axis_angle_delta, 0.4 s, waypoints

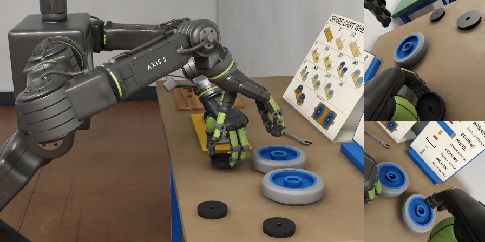R 418 -376 128, 0 -1 -100, 97 25 0, 96, tips 15 -12 123, 21 106 124, 4 106 125, -13 107 122, -28 104 102. L 402 -225 18, 0 0 -100, -61 80 0, 51, tips 15 -10 124, 24 -76 126, 6 -76 125, -10 -41 58, -22 -41 53. Base. Camera 200 -1458 508, 8 95 -31, 100 -9 -2

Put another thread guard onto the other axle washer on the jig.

right position: 0.0 0.1 0.0
left position: 0.1 0.7 3.7; gripper: 3.6; thumb: 0.1 -1.4 -0.1; index: -0.1 0.8 -0.1; middle: 0.0 0.7 -0.2; ring: 0.0 -0.1 -0.1; little: 0.0 -0.1 -0.2
base: 0.0 0.0 0.0
